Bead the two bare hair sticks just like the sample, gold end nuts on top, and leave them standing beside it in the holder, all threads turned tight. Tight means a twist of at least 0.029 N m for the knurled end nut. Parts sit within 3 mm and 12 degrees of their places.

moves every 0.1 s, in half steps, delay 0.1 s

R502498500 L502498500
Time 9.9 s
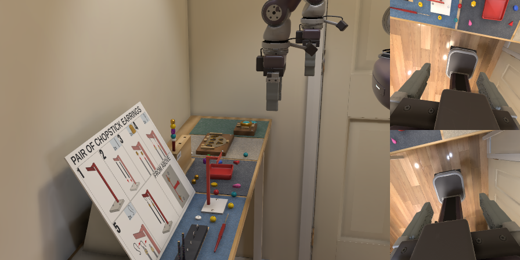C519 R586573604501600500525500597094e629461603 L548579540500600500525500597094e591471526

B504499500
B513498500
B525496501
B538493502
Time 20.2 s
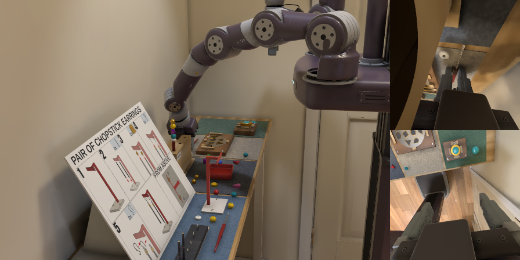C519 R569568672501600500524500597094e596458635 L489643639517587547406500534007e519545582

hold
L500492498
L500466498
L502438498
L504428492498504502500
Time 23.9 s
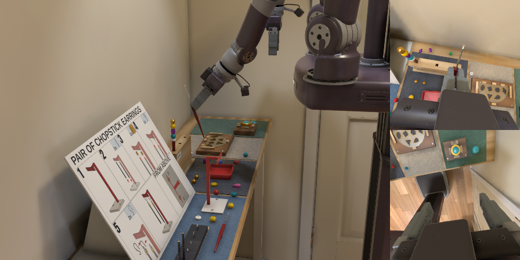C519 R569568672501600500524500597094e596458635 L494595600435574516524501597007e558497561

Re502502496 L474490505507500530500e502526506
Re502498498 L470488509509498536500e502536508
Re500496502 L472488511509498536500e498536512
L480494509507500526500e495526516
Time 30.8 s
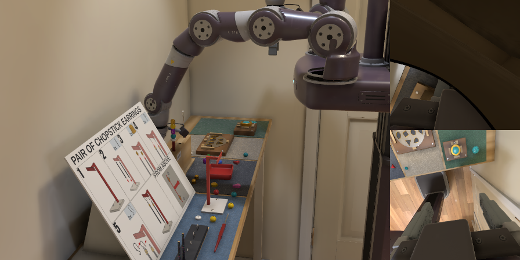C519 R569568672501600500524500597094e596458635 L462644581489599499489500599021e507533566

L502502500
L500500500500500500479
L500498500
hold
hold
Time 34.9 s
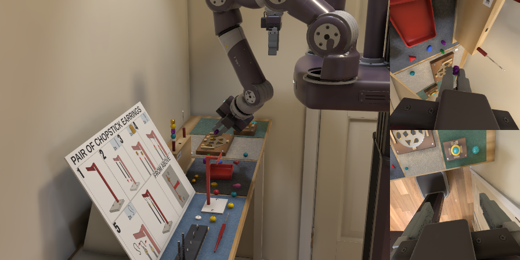C519 R569568672501600500524500597094e596458635 L514614593456564563429433519011e518513569

L538516503531498475500
L538518503529500475500
L538518503527502473500
L536520501525502471500
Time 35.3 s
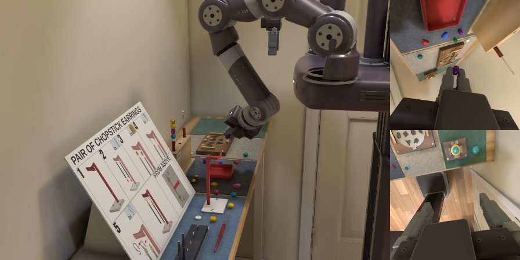C519 R569568672501600500524500597094e596458635 L523617594466556575417444504011e513525563

L534522501525502471500
L532522501523504469500
L530524499521504469500
L528526497519506467500
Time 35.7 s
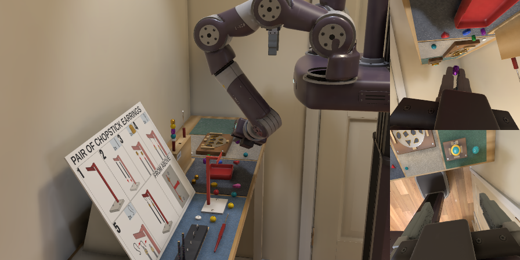C519 R569568672501600500524500597094e596458635 L530622595478547585407464496011e510536555

L524526497517506467500
L522528497515506467500
L520534495513506472500
L516538493509506478500
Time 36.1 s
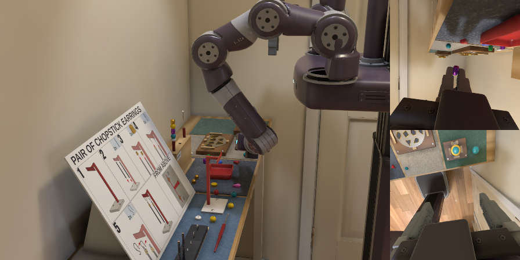C519 R569568672501600500524500597094e596458635 L535628595492539592401489496011e508546547

L512538496506504486500
L506534498
L502522498
hold
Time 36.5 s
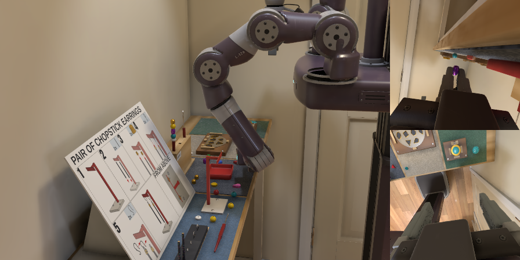C519 R569568672501600500524500597094e596458635 L537636594499535594400501499011e508555543

hold
hold
L502508500
L502514500
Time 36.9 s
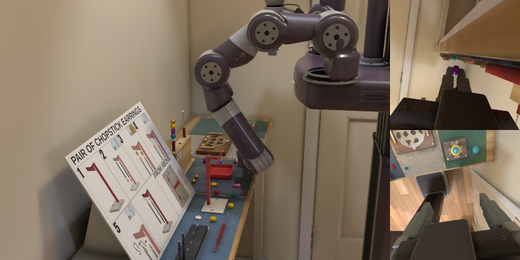C519 R569568672501600500524500597094e596458635 L537637594499535594400500499011e509556543

L502512498
L502508498
L502506500
L502504500
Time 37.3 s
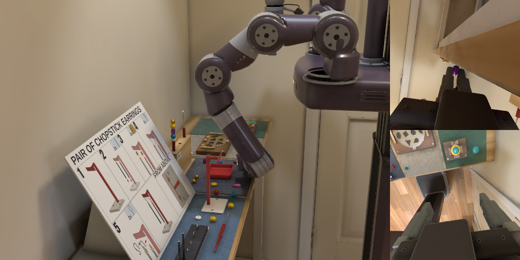C519 R569568672501600500524500597094e596458635 L537640594499535594400500499011e509559543

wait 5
L502500500
hold
hold
hold
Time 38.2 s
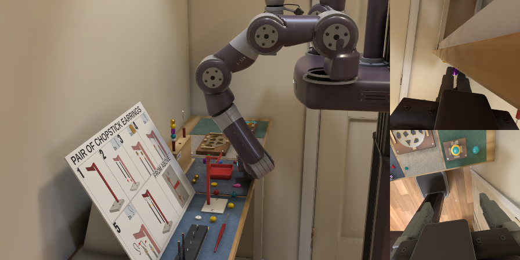C519 R569568672501600500524500597094e596458635 L537641594499535594400500499011e510559543

L502502498
L502504498
L502504500
hold
hold
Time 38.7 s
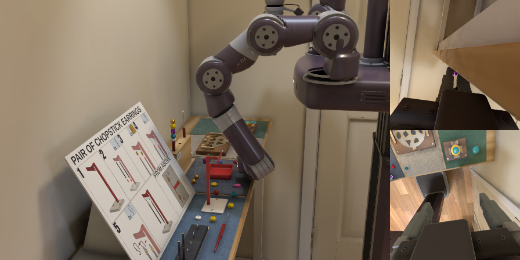C519 R569568672501600500524500597094e596458635 L537642594499535594400500499011e510560543

L500502500
L500504500
hold
hold
hold
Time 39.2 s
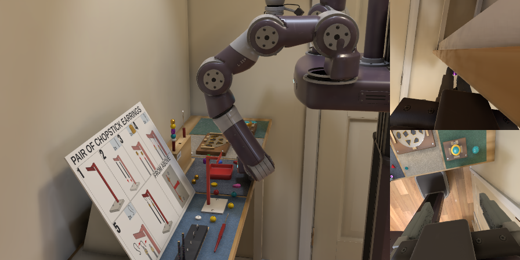C519 R569568672501600500524500597094e596458635 L537642594499534594400500499011e510561543

L500502500
L500500500498500500515
hold
hold
hold
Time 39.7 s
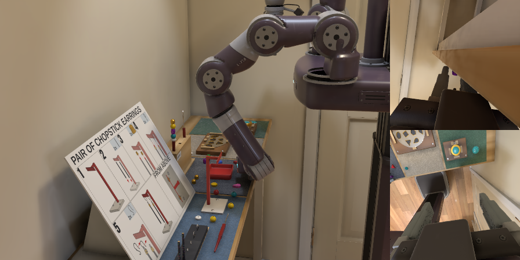C519 R569568672501600500524500597094e596458635 L537642594499535594400500499026e510560543

L502498498
hold
hold
L502476498
L500454496498500502500
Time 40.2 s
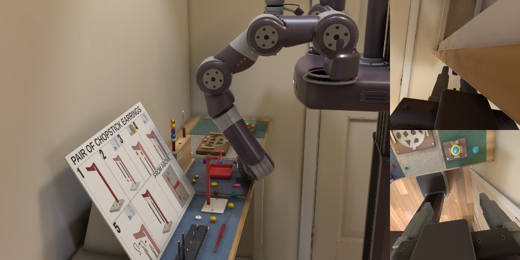C519 R569568672501600500524500597094e596458635 L537642594499535594400500499026e510560543

L496454496492500512500
L492462498489498522500
L488468500485498529500
L486474500483500531500
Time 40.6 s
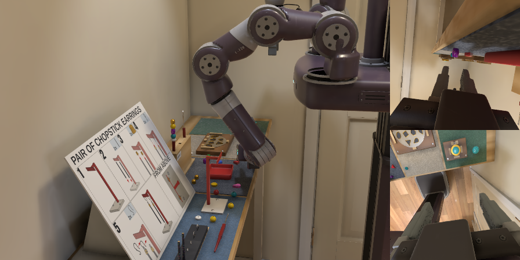C519 R569568672501600500524500597094e596458635 L536633593495540592400491498026e508550544

L482476501481500533500
L482478503481500531500
L482480505479500531500
L482482507479502529500
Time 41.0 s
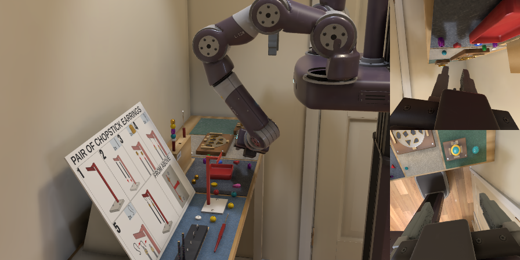C519 R569568672501600500524500597094e596458635 L533628594485549586404471500026e509540552

L480482507477502529500
L478484509477502527500
L478486511475502527500
L478488513473504525508
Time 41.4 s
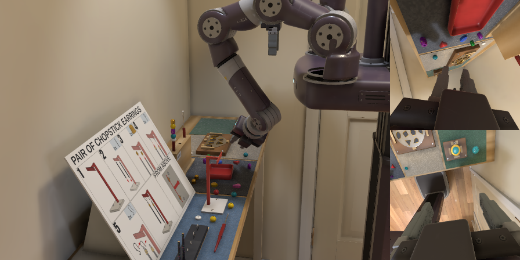C519 R569568672501600500524500597094e596458635 L528624596474559576414450510026e514530565

L478490513473504523500
L479492515473504523500
L477492517471506521500
L477492517469508519500
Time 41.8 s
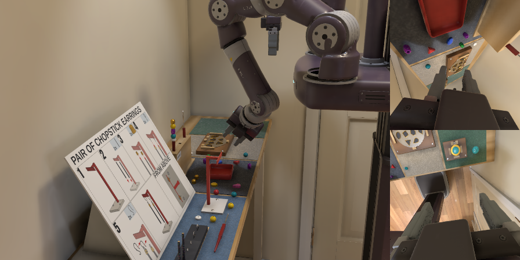C519 R569568672501600500524500597094e596458635 L524622598466567566423439522034e522520577

L477494517467510515500
L477496519466510513500
L477498521468514511500
L477498525470518505500
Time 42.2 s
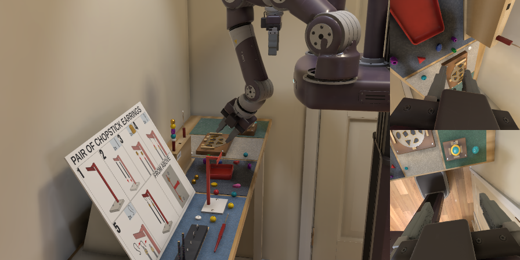C519 R569568672501600500524500597094e596458635 L518621603460577550435438544034e531510585

L475498527472520501500
L477500527472522497500
L477500527474524495500
L477500527474526495500
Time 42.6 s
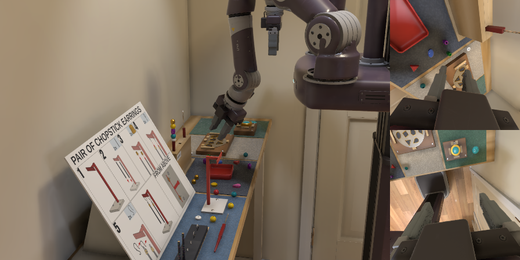C519 R569568672501600500524500597094e596458635 L512621609465586538445448566034e534503586

L477502527476526495500
L477504525476526493500
L475506523476526493500
L473506523478526493500
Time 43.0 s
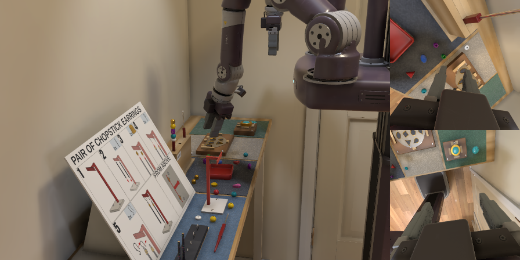C519 R569568672501600500524500597094e596458635 L507622615476593527458465584034e533502587

L475506523480526491500
L473508523480528491500
L469510519480528491500
L471514517482528489500
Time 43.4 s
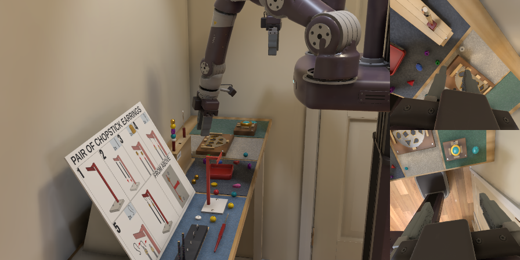C519 R569568672501600500524500597094e596458635 L501624621486598515475482595034e531507589

L473518515484528489500
L476522511484528489500
L480530507490526490500
L484536503496524494500
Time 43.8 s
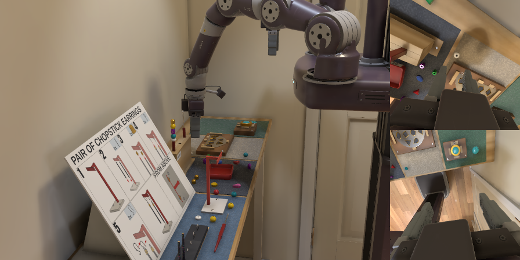C519 R569568672501600500524500597094e596458635 L495627625496600504493496600034e527518591

L492524500498514500500
L498506498500504502500
hold
hold
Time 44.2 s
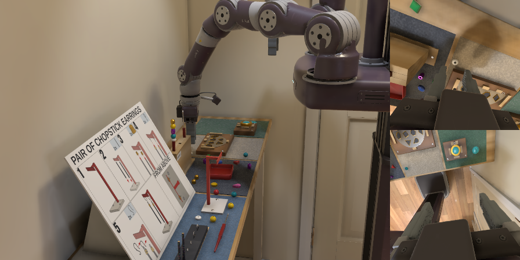C519 R569568672501600500524500597094e596458635 L492633626500600500507500600034e526526591

L498522498500500500491
L494546498
L494548498
L498538498
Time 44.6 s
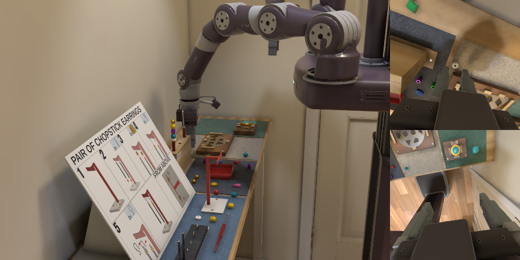C519 R569568672501600500524500597094e596458635 L491638626500600500507500600025e525531591

L500524498
L502514498
L502508498
L502506498
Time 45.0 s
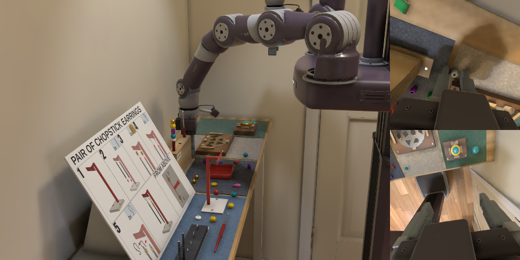C519 R569568672501600500524500597094e596458635 L491644626500600500507500600025e525538591

hold
L500504498
hold
hold
L502500498
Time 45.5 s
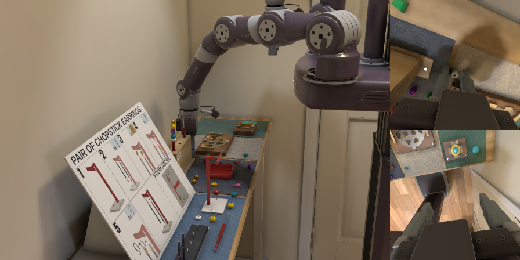C519 R569568672501600500524500597094e596458635 L491645626500600500507500600024e525539591

L502496500502500500475
hold
hold
hold
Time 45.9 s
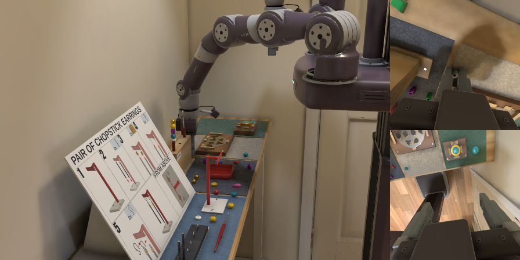C519 R569568672501600500524500597094e596458635 L491645626500600501507499600014e525538591

L502492498
L500470498
L500444498
L500422498
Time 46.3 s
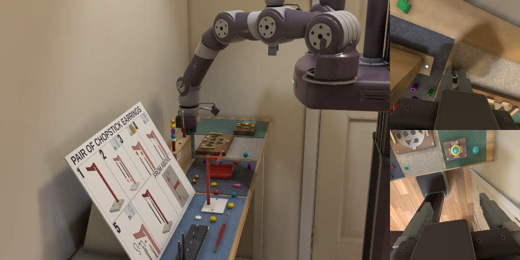C519 R569568672501600500524500597094e596458635 L490640626500600501507499600014e525535591

L502408498
L502404498
L502404498
L500404494
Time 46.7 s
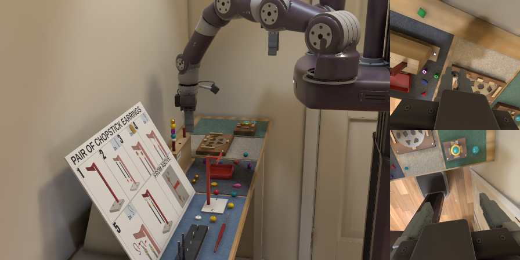C519 R569568672501600500524500597094e596458635 L491621626499600501507499600014e526518590

L500406488
L497412468498502498500
L494424446
L489442428498502500500
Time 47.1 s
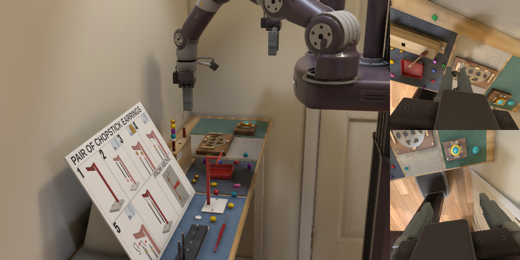C519 R569568672501600499524500597094e596458635 L490602621500600501508499600014e529502585

L487458418498502500500
L489472426498502498500
L492480444
L497488466
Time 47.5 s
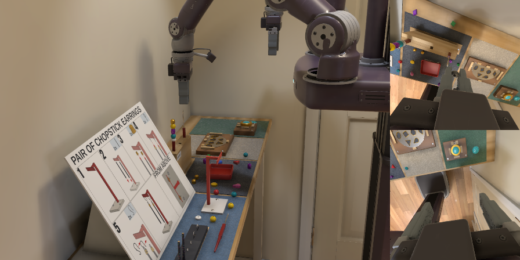C519 R569568672501600500524500597094e596458635 L487594606500600501509499600014e528491576

hold
hold
hold
L500516498500502502500
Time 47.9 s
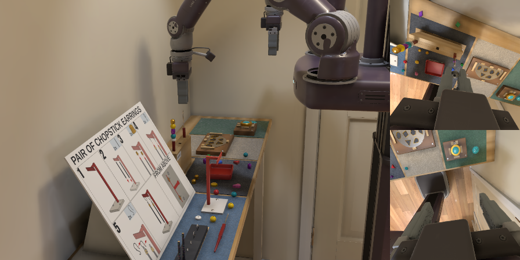C519 R569568672501600500524500597094e596458635 L487593604500600500509500600014e528489573

L498532496
L498530496
L500520498
L502522498
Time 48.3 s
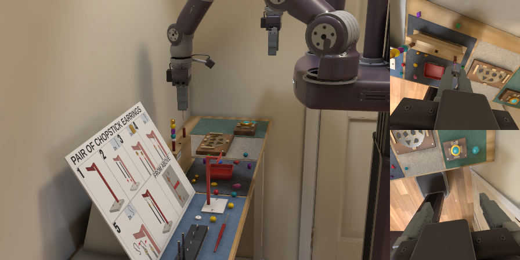C519 R569568672501600500524500597094e596458635 L486599603500600500510500600014e526493574

L504528498
L504538498
L504546498
L504548498
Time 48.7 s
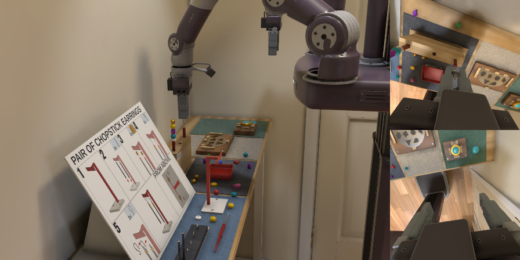C519 R569568672501600500524500597094e596458635 L487606603500600500510500600014e525497576

L504542498
L504522496
L502506496
hold
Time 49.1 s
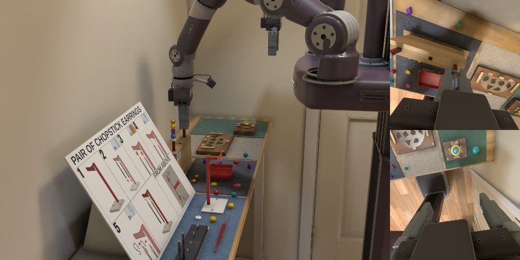C519 R569568672501600500524500597094e596458635 L487613603500600500510500600014e523503578

L502500498
L502500498500500500512
hold
hold
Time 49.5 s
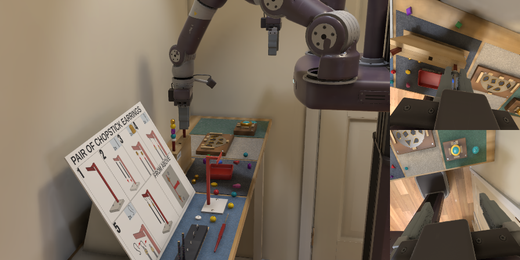C519 R569568672501600500524500597094e596458635 L487613603499600500510500600015e522503578

hold
L506496498500500500508
L530488497
L556484498
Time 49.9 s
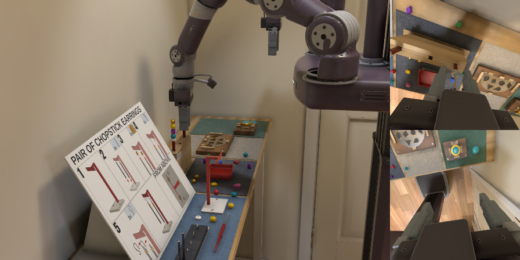C519 R569568672501600500524500597094e596458635 L488613603500600500510500600034e523503578

L576500507500504500500
L589524517500508500500
L589538523500508500500
L587542525500508498500
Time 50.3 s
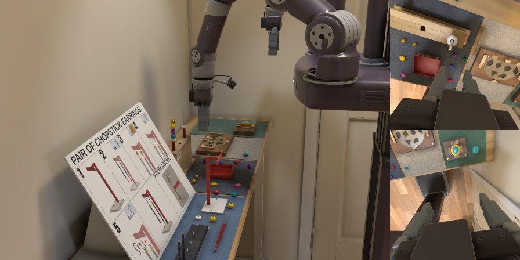C519 R569568672501600500524500597094e596458635 L505616606499600500514500599034e529498582

L589542525502508498500
L587542525502508500500
L589542525502510500500
Re500502500 L585542525502510498500e542528549
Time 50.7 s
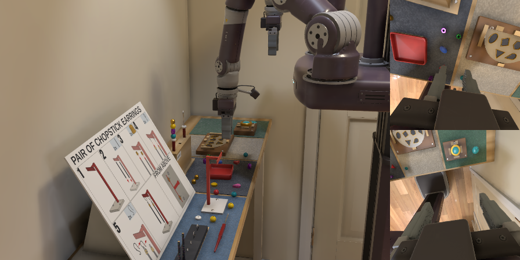C519 R569568672501600500524500597094e596458635 L524626612499600500520500598034e538503591

L571534520500506498500
L555526514500504500500
L530514507
hold
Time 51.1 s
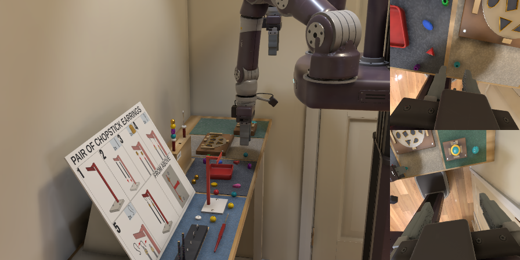C519 R569568672501600500524500597094e596458635 L538633616499600499524501597034e546509600

hold
hold
hold
hold
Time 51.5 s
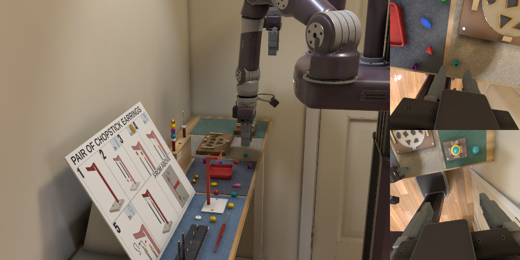C519 R569568672501600500524500597094e596458635 L538633617499600500524500597034e547509600

L500524502500500498491
L498548504
L498550502
L500538500
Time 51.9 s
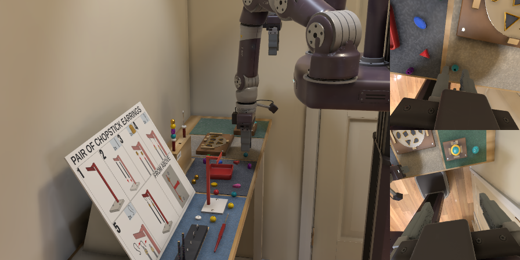C519 R569568672501600500524500597094e596458635 L538640617500600499524500597025e546514602

L502524498
L502514498
L502510496
L500506498
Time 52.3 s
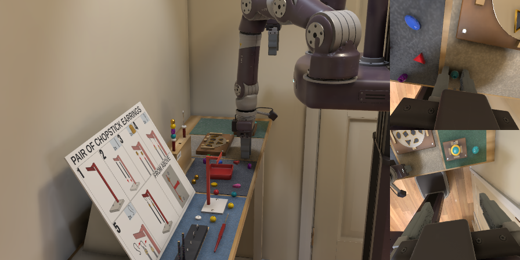C519 R569568672501600500524500597094e596458635 L538645617500600500524500597025e546520603

hold
hold
hold
L500500500
L502498500500500500475
